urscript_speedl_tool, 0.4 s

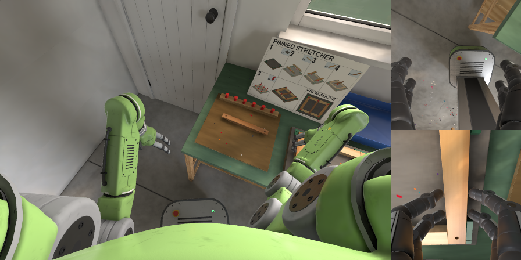R 481 694 281, 0 100 0, -92 0 39, 37, tips 18 -26 147, 18 27 146, -18 27 146, -18 -25 146. L -181 597 247, 0 100 0, 100 0 5, 126, tips 18 74 147, 18 -74 147, -18 -74 147, -18 74 147. Base. Camera 743, 0 88 48, 100 0 0

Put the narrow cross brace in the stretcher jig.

speedl(in_tool([-0.012, 0.076, -0.066, 0.00, 0.00, -0.50]), a=5) # right
rq_move(172) # right
set_thumb([0.000, -0.004, 0.000]) # right
set_index([0.000, 0.000, 0.000]) # right
set_middle([0.000, 0.000, 0.000]) # right
set_ring([0.000, -0.003, 0.000]) # right
speedl(in_tool([0.000, 0.000, 0.000, 0.00, 0.00, 0.00]), a=5) # left
rq_move(0) # left
set_thumb([0.000, 0.000, 0.000]) # left
set_index([0.000, 0.000, 0.000]) # left
set_middle([0.000, 0.000, 0.000]) # left
set_ring([0.000, 0.000, 0.000]) # left
set_base([0.000, 0.000, 0.000])
